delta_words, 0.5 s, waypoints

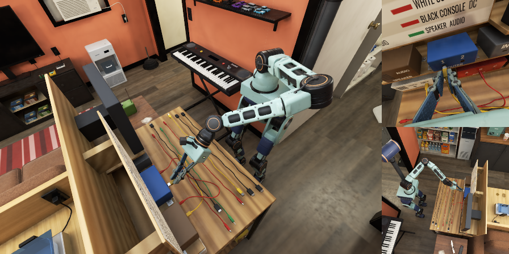R -140 703 351, -62 64 -44, -58 0 81, 13. Base. Camera 889, -8 74 66, 99 11 0

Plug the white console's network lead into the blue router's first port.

R left 7 near 5 tipaway 0 close 13 B500500500
